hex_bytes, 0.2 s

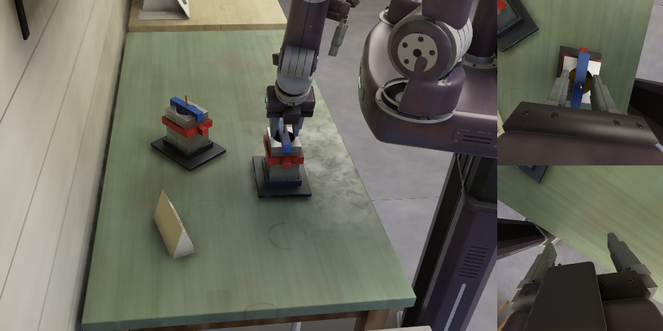R 194 568 1298, -25 92 -29, -76 0 65, 93. L 98 630 988, -3 93 38, 100 0 8, 39. Base. Camera 767, 2 60 80, 100 -3 0

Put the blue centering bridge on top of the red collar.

80080080080080080002F8047FD6FB800800800606800800800
